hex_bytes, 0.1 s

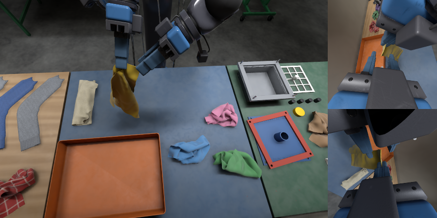R -93 317 261, -9 74 -67, -1 -67 -74, 3. L -35 315 256, -75 59 -30, 1 47 88, 37. Base. Camera 704, 5 92 39, 100 -6 0

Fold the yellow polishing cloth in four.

800800800800800800FFF80C805845800800800A26800800800
